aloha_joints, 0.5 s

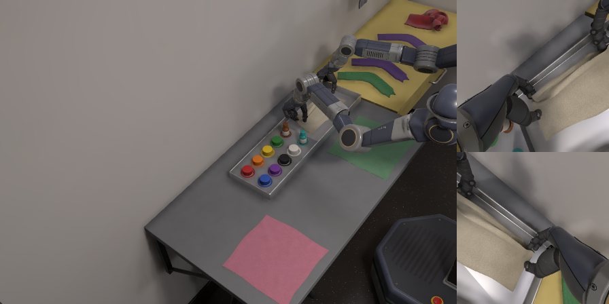R joints 8 59 -44 43 33 -70 18, 659 -109 836, -25 5 -97, 97 8 -25, 30, tips 15 26 124, 24 68 125, 7 74 126, -10 40 66, -21 39 60. L joints 8 59 -44 44 33 -70 19, 657 102 837, -25 -6 -97, -97 7 25, 30, tips 15 -25 124, 23 -69 124, 7 -72 125, -10 -40 66, -21 -39 59. Torso joints 582. Base. Camera -189 1314 2207, 51 -47 -72, -75 -65 -11
[0.132, 1.024, -0.775, 0.763, 0.580, -1.217, 0.339, 0.31, 0.015, -0.025, 0.124, 0.023, -0.069, 0.124, 0.007, -0.072, 0.125, -0.010, -0.040, 0.066, -0.021, -0.039, 0.059, 0.139, 1.024, -0.764, 0.756, 0.579, -1.215, 0.313, 0.32, 0.015, 0.026, 0.124, 0.024, 0.068, 0.125, 0.007, 0.074, 0.126, -0.010, 0.040, 0.066, -0.021, 0.039, 0.060, 0.582, 0.000, 0.000, 0.000]

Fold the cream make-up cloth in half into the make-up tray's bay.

[0.146, 1.049, -0.762, 0.819, 0.584, -1.291, 0.348, 0.62, 0.015, -0.014, 0.124, 0.023, -0.082, 0.125, 0.007, -0.096, 0.124, -0.010, -0.040, 0.065, -0.021, -0.040, 0.059, 0.156, 1.046, -0.754, 0.820, 0.581, -1.292, 0.324, 0.56, 0.015, 0.015, 0.124, 0.024, 0.079, 0.125, 0.006, 0.088, 0.125, -0.010, 0.040, 0.065, -0.021, 0.039, 0.060, 0.582, 0.000, 0.000, 0.000]
